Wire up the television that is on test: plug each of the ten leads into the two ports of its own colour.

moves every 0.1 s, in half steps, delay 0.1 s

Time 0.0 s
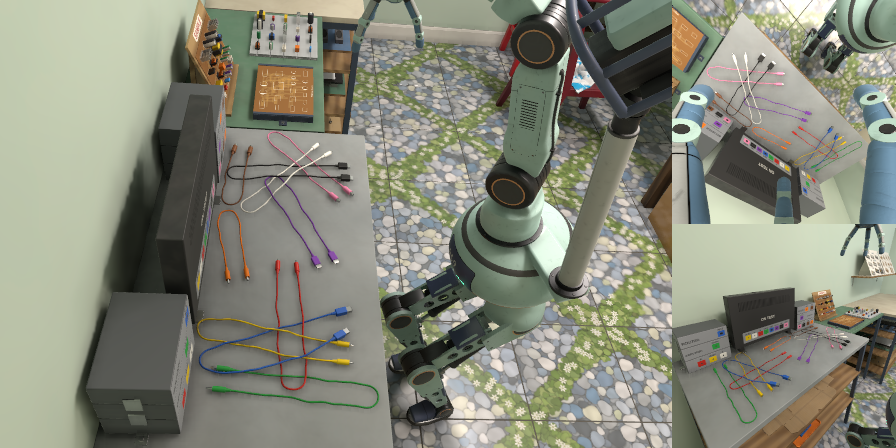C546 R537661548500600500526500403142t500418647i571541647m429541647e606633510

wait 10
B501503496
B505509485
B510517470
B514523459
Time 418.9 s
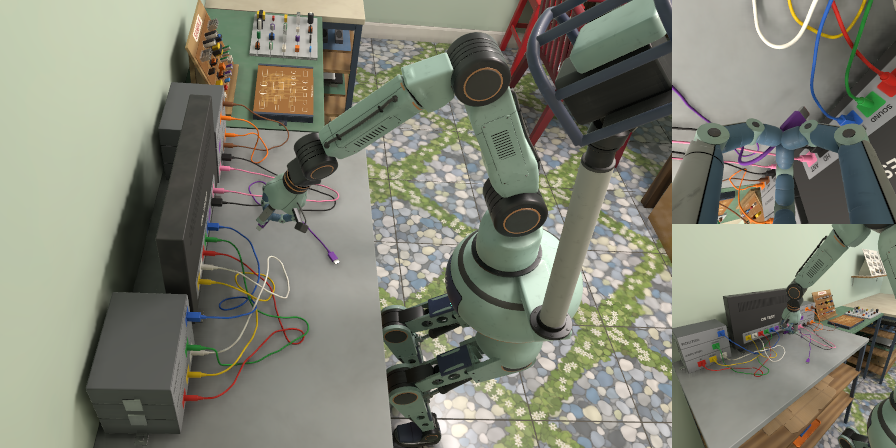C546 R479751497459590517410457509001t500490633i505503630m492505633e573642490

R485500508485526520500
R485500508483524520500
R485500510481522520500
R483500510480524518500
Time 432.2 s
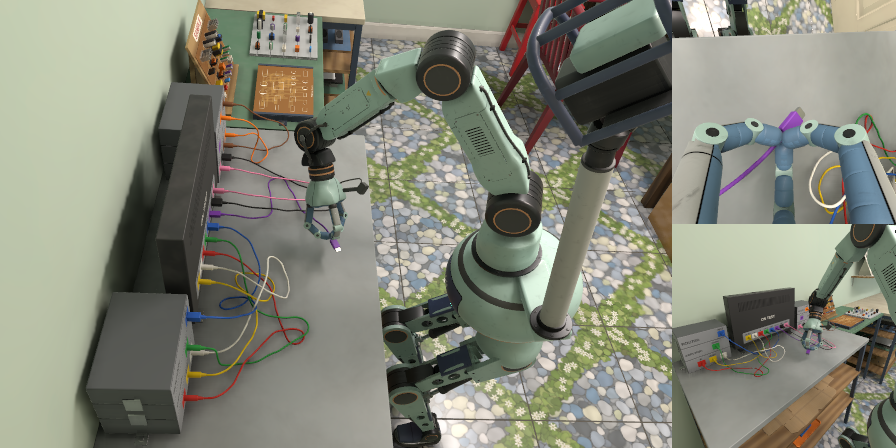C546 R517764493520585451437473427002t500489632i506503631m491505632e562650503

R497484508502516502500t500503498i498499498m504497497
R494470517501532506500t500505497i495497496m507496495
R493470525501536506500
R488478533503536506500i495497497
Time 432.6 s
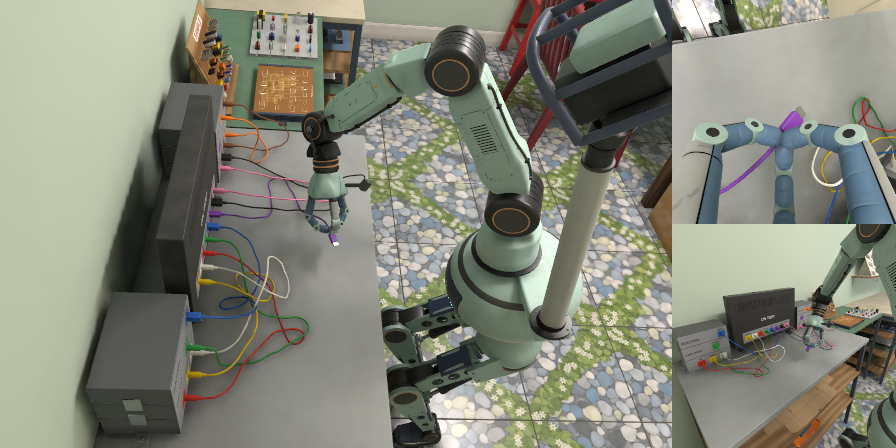C546 R516759496508586449425472440002t500489632i505503630m492505632e568646504

R485482536501536504500t500505497m508495495
R485484536501536504500
R485486538501538504500t500506497
R483488540501538504500
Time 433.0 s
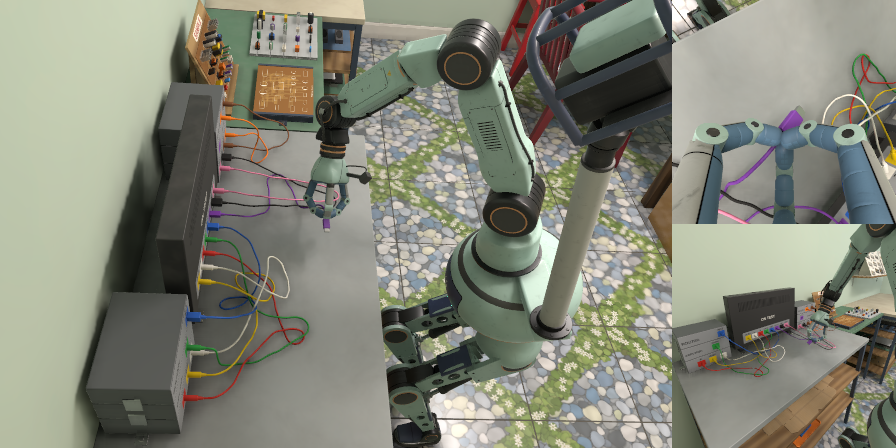C546 R512756504491586450412469463001t500489633i505502631m492505633e573643505

R483490542499536504500
R482490544499536504500t500506496i494497496
R480490546499536504500
R480492546500536502500
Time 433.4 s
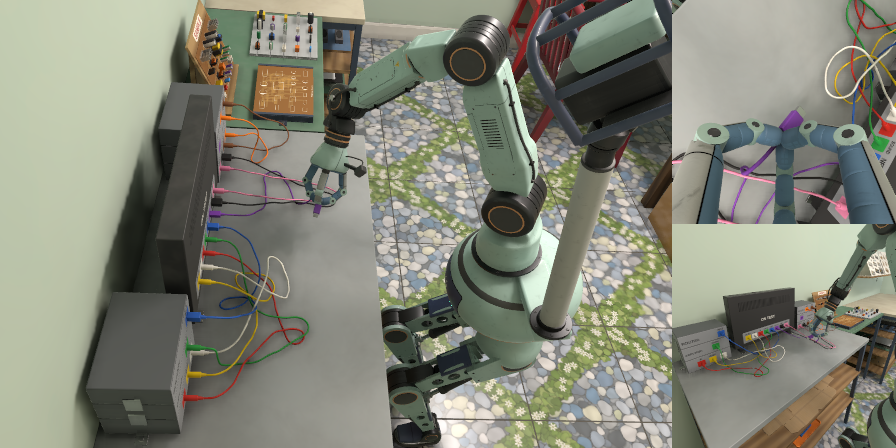C546 R507753514475585454406466489001t500490633i505503631m492505633e576642506

R480492546498538502500
R480492546498538504500
R480494550498536504500
R480494550498536504500
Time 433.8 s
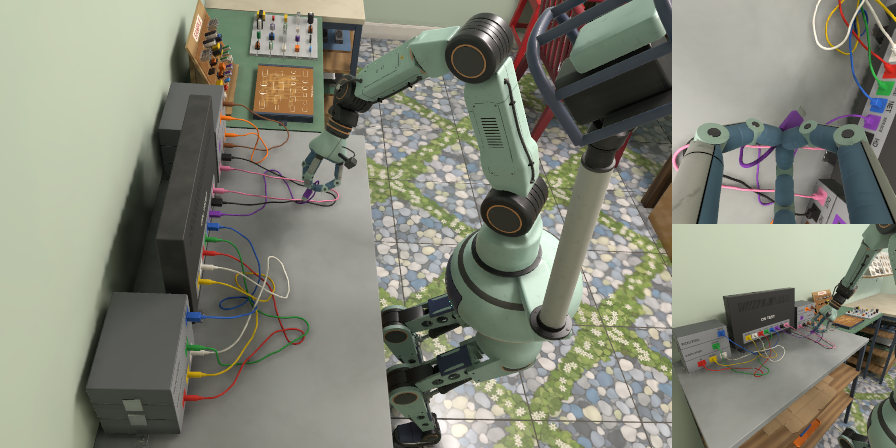C546 R502752525461584462408465516001t500490633i505503631m492505633e577642508

R478494550497536506500
R478494550495536505500
R475494553496538503500
R475496553496538503500
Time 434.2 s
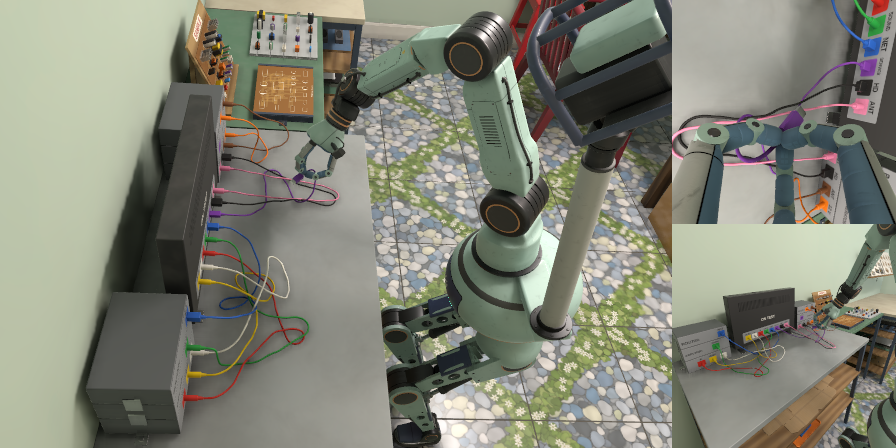C546 R497750537449581471417463542001t500490633i505503631m492505633e576642510

R473496553495536505500
R473496553493536505500
R471498553493536505500
R469500553493536507500
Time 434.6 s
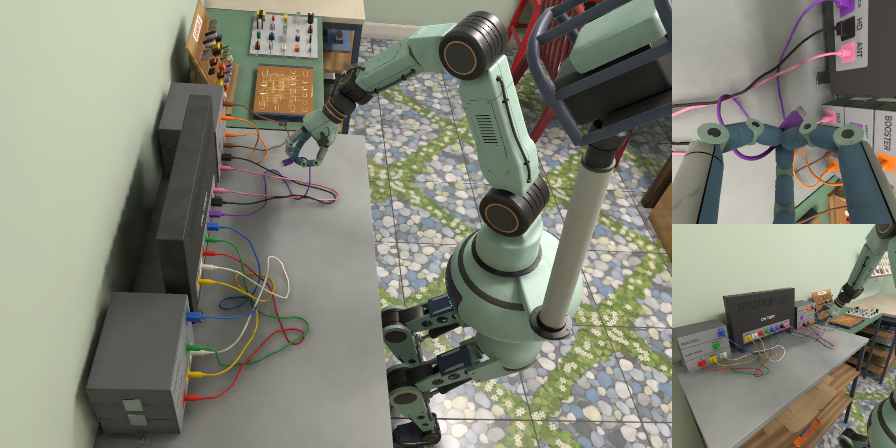C546 R490749549440578483434463565001t500490633i505503631m492505633e574644513

R467504550491534507500t500507495m509494493
R463508550489534505500i493496495m510494492
R454518543487534504500m509494493
R446524531487532506500m510494492
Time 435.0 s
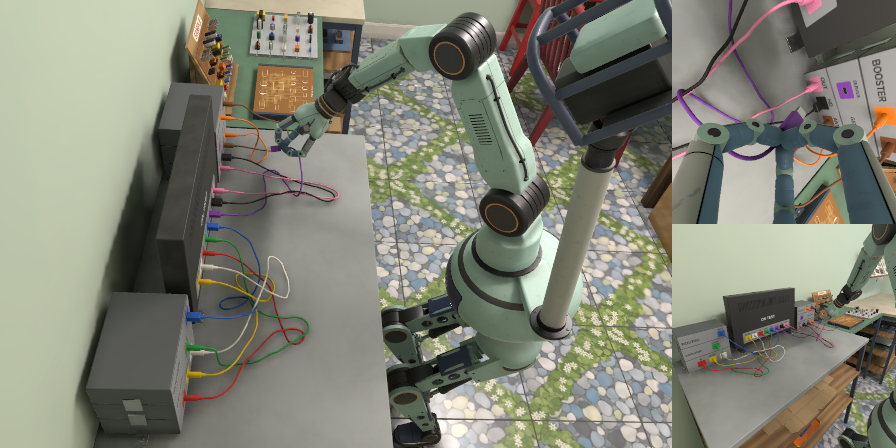C546 R482751560434574492455468583001t500490633i505503631m492505633e569648518

R431522517494520503500t500508494i492495494m511493491
R421516504t500509494i491495493
R420510498
R430508499
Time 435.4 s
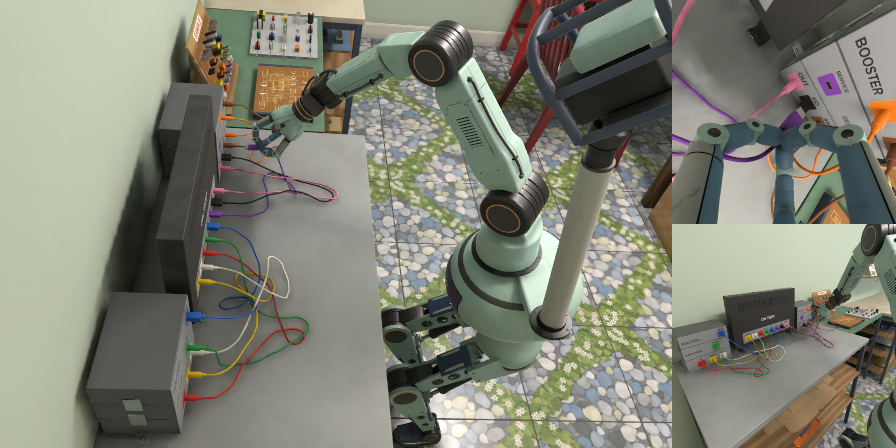C546 R465755562432574496462470588001t500490633i505502631m492505633e560656521

R446504499
R462500499
R480498499t500506496i494497496m509494494
hold
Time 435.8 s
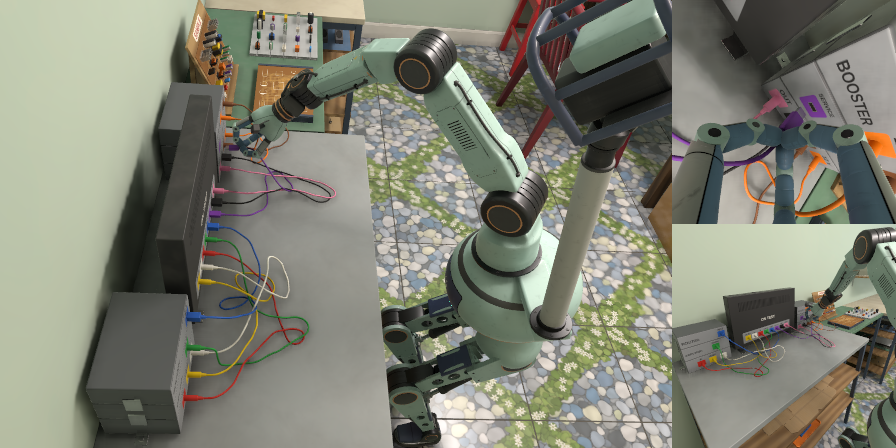C546 R456755562432573496462470588001t500490633i505502631m492506633e556660522

hold
R500500500
R498500500500502500500
R492500503498508502500
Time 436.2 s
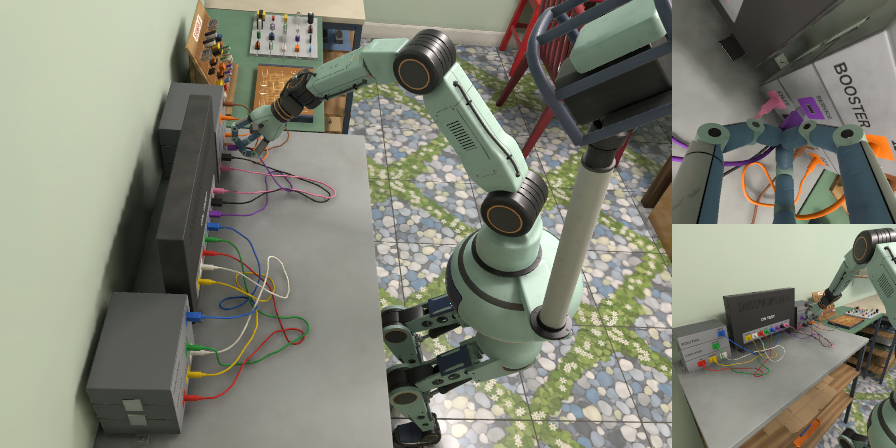C546 R456755562432573497464470588001t500490633i505502631m492505633e556660522

R485498506498512504500
R487502508
R491506507
R493508505
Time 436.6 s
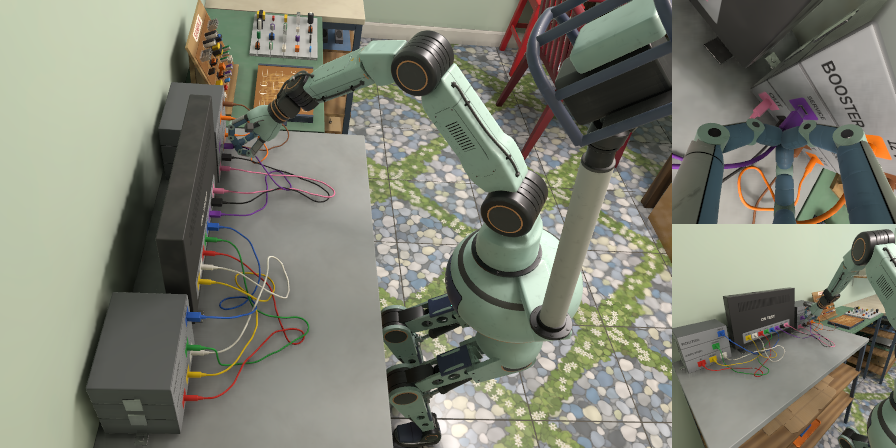C546 R453756563431572499468470590001t500490633i505502631m492505633e555661522

R494506503
R494502501500502502500
R492500499501502506500t500507495m509494492
R490496497501500508500t500508495i492496495m510493492
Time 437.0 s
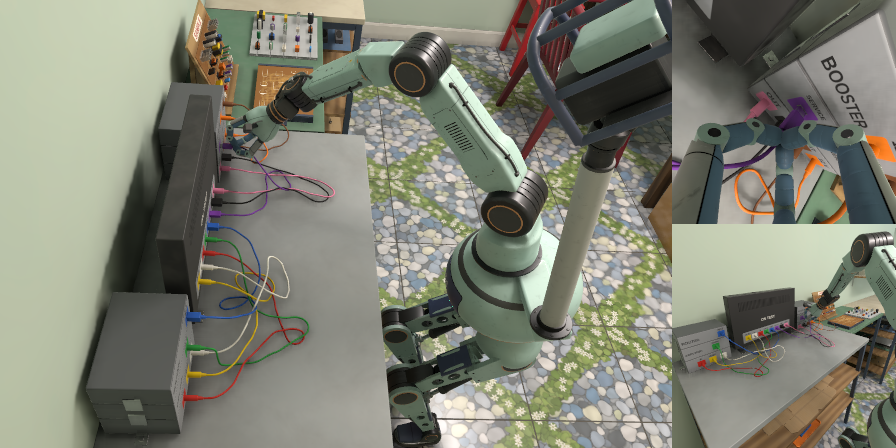C546 R453757563429571500470470590001t500490633i505502631m492505633e554662523

R491494495501500508500t500509494i491495494m511493491
Ri491495493m512493490
hold
hold
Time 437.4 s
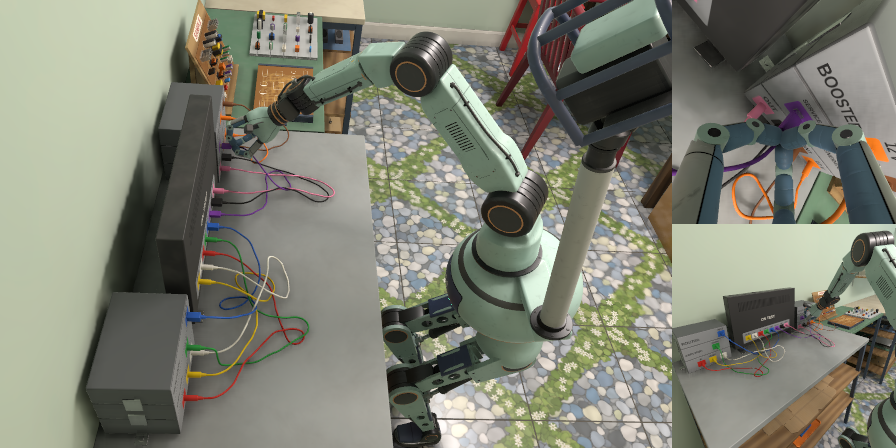C546 R452756563427568500471468590001t500490633i504502631m491505633e554662522

hold
hold
hold
hold
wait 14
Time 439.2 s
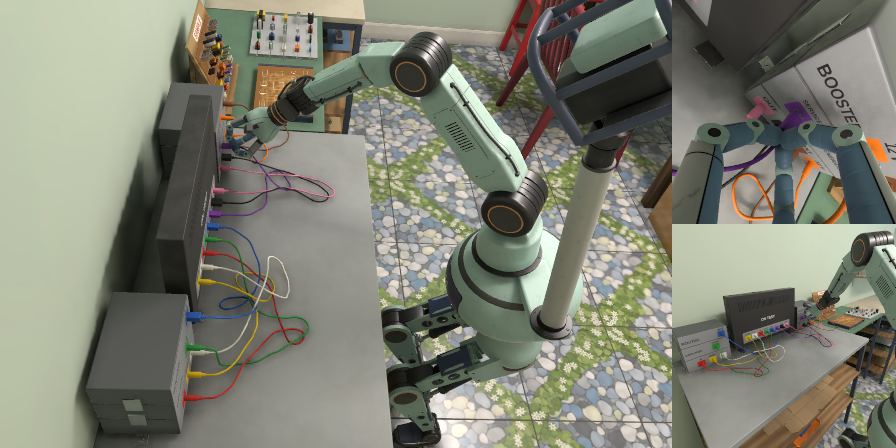C546 R452756563427568500471468590001t500490633i504502631m491505633e554662522

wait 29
R490500499499500508500
R488500500500500512500t500513491i487493489m517490486
R482500502502502512500t500514489i486492487m519490483
R478500501501502510500m519489483
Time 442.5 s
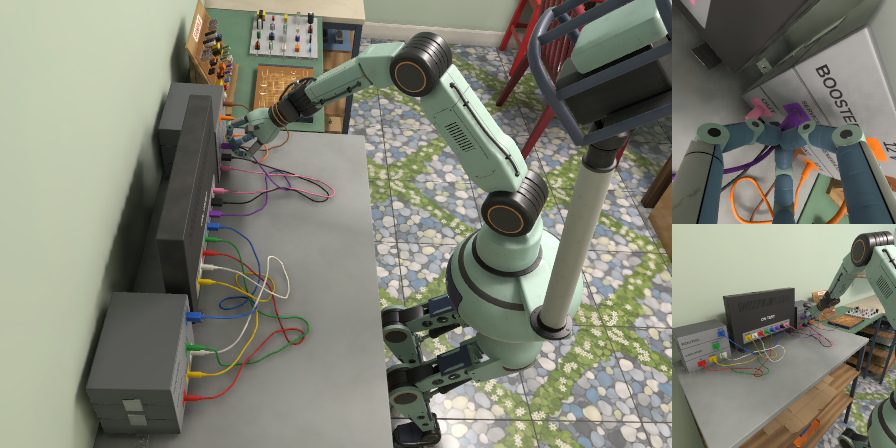C546 R451756563423564500473467590001t500490633i504502631m491505633e554662523

R478502499i485492487
R474500499
Rt500515490
R474498499
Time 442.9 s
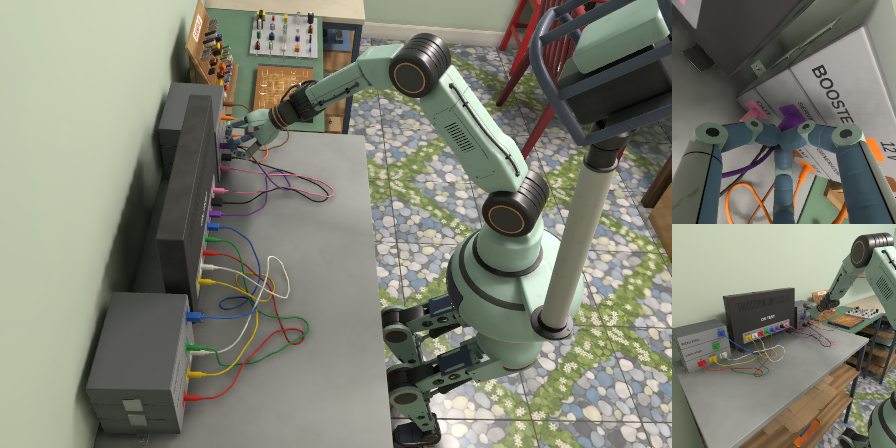C546 R450756563422562501474466590001t500489632i504501630m491504633e553663523

hold
hold
R486500498t500512493i489495492m515492488
R496500498t500510495i492496495m512494491
R502500498t500508496i494497496m510495493
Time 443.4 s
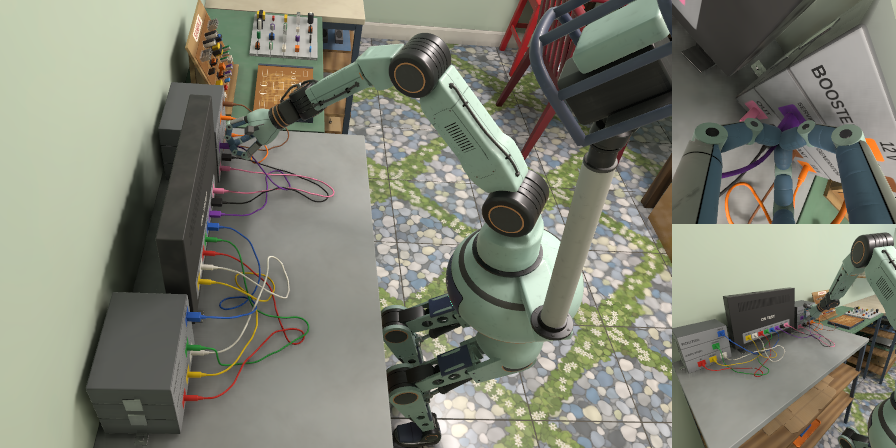C546 R451756563422562501474466590001t500489633i504502630m491504633e554663523

R504500499t500507496i495498497m509495494
R504500499t500503497i499500498m505497495
R506500499t500496498i507504500m498501497
Rt500492500i511507502m493504499
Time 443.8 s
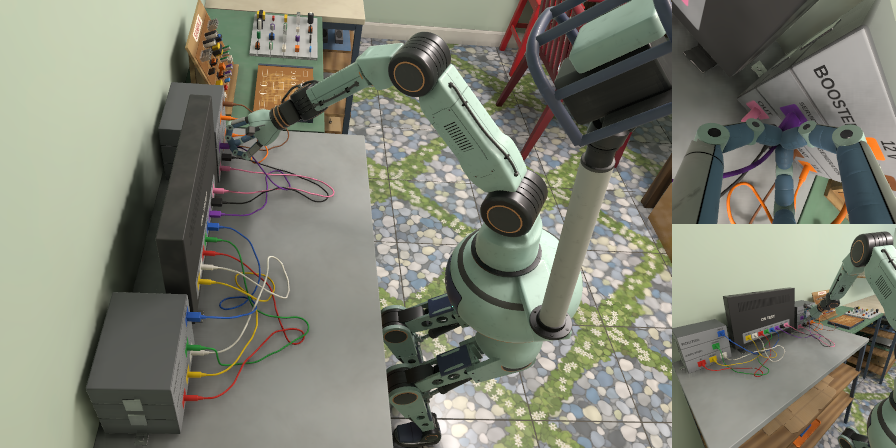C546 R451756563421562501474466590002t500490632i505503630m492506633e554662523

R506498501t500491501i511507503m491504500
R506496501t500494501i508505502
R508496501m496502500
R510492499
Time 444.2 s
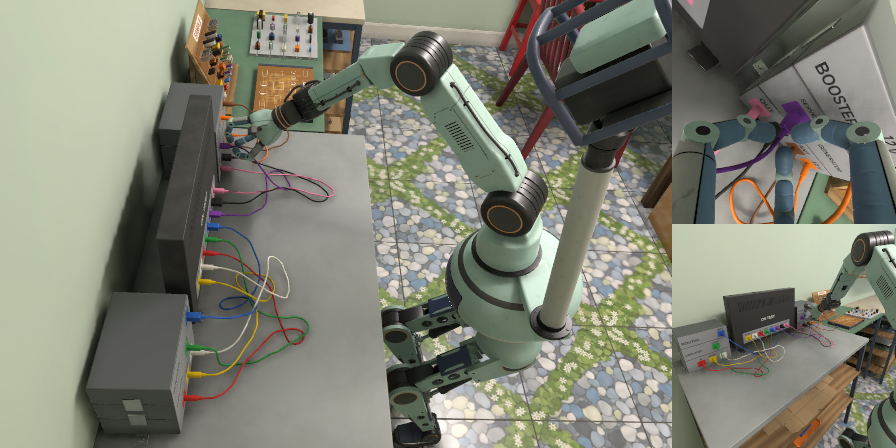C546 R453755563421562501474466590021t500481633i515509633m484509633e555661523

R512484500
R518472500
R524462499
R534450498
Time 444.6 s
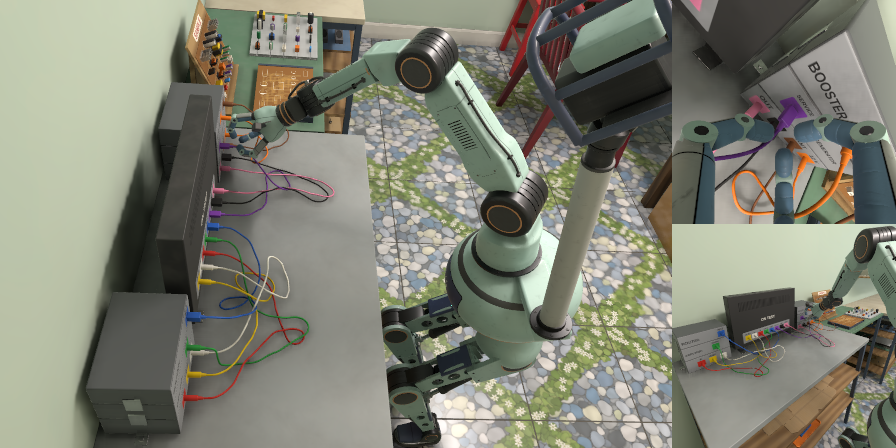C546 R457750563421562501474466590023t500481633i517510633m483510632e559657521

R544438502
R554432501
R563428500
R570426501
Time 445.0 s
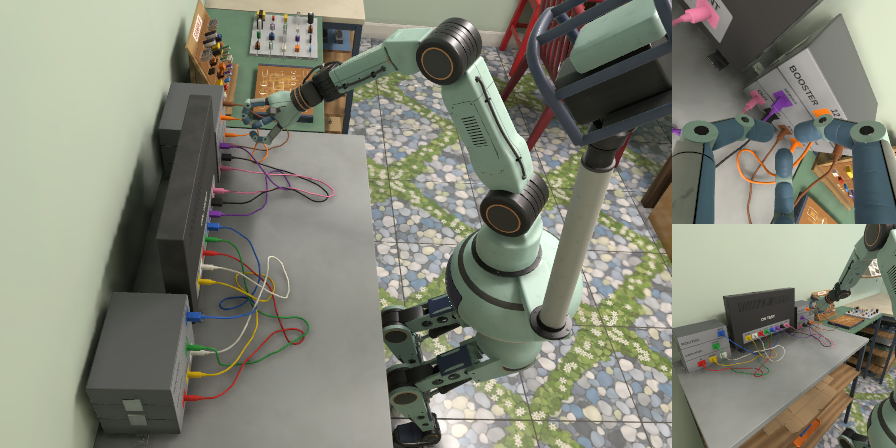C546 R469735563421561501474466590023t500481633i517510633m483510632e571647515

R576430502
R578434502
R574442501
R564454500
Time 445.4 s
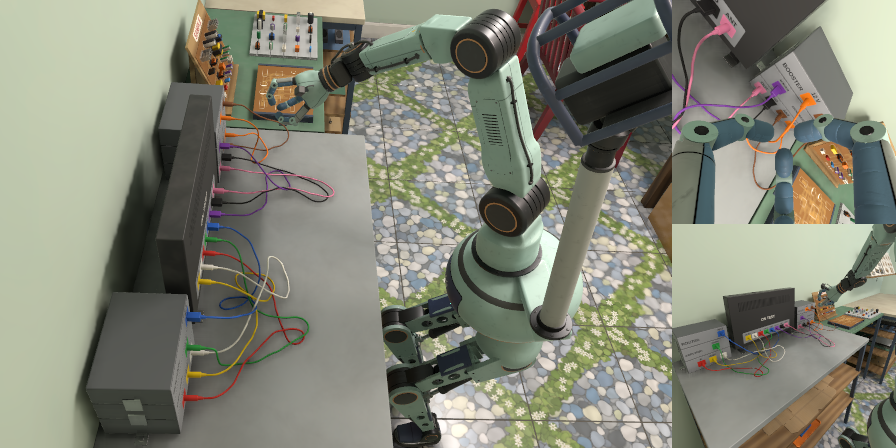C546 R484722564421561501475465590023t500481633i517510633m483510632e584638507

R546468500
R524484501
hold
hold
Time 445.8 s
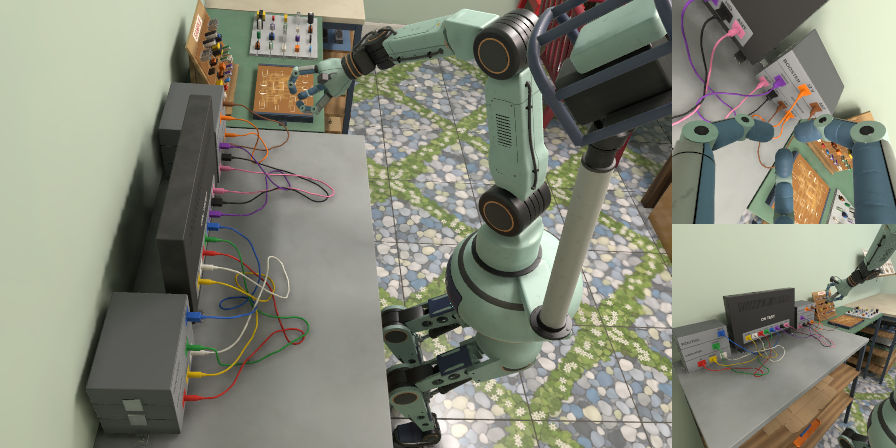C546 R492716564421562501474466590023t500481633i517510633m483510632e589636503

hold
hold
hold
hold
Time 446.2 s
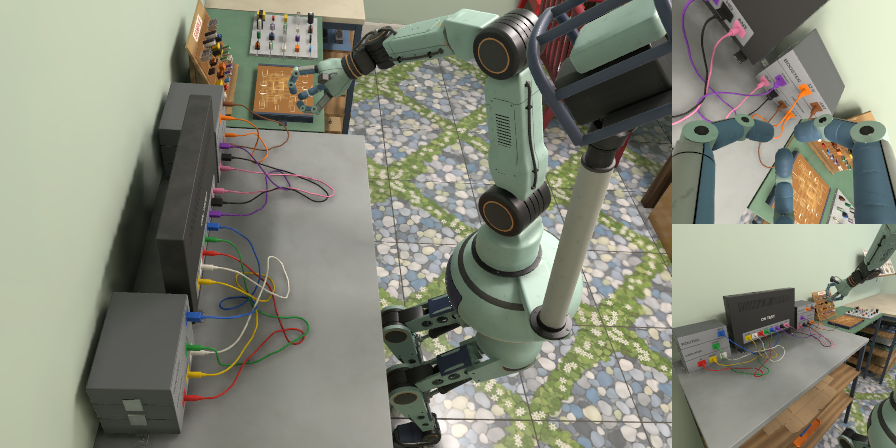C546 R492716564421562501474466590023t500481633i517510633m483510632e589636504

hold
hold
hold
hold
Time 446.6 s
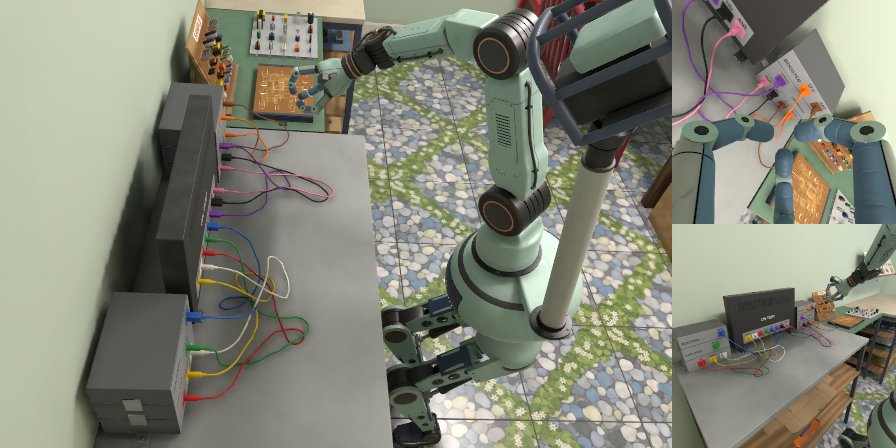C546 R492716564421562501474466590023t500481633i517510633m483510632e589636504

done
